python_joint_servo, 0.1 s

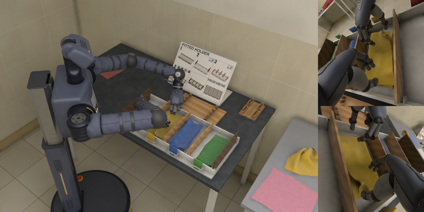R joints 94 3 -119 107 -134 76 -62, 462 59 44, 3 0 -100, 100 1 3, 64, tips 15 8 124, 24 86 125, 6 86 125, -10 40 66, -21 40 59. L joints 71 36 -76 69 109 -78 -79, 567 166 64, 1 3 -100, 27 96 3, 28, tips 15 -25 124, 24 -68 125, 6 -68 125, -10 -40 66, -21 -39 60. Torso joints 682. Base. Camera 233 -1217 1336, 13 74 -66, 99 -15 2
right.servo_j([1.635, 0.056, -2.069, 1.874, -2.338, 1.335, -1.076])
right.gripper.move(0.064)
right.move_thumb(0.015, 0.008, 0.124)
right.move_index(0.024, 0.086, 0.125)
right.move_middle(0.006, 0.086, 0.125)
right.move_ring(-0.010, 0.040, 0.066)
right.move_little(-0.021, 0.040, 0.059)
left.servo_j([1.233, 0.625, -1.323, 1.203, 1.904, -1.365, -1.371])
left.gripper.move(0.028)
left.move_thumb(0.015, -0.025, 0.124)
left.move_index(0.024, -0.068, 0.125)
left.move_middle(0.006, -0.068, 0.125)
left.move_ring(-0.010, -0.040, 0.066)
left.move_little(-0.021, -0.039, 0.060)
torso.move(0.682)
base.move(0.000, 0.000, 0.000)

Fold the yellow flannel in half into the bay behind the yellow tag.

right.servo_j([1.635, 0.053, -2.079, 1.867, -2.364, 1.338, -1.067])
right.gripper.move(0.071)
right.move_thumb(0.015, 0.003, 0.124)
right.move_index(0.024, 0.091, 0.125)
right.move_middle(0.006, 0.091, 0.125)
left.servo_j([1.213, 0.619, -1.322, 1.191, 1.895, -1.353, -1.388])
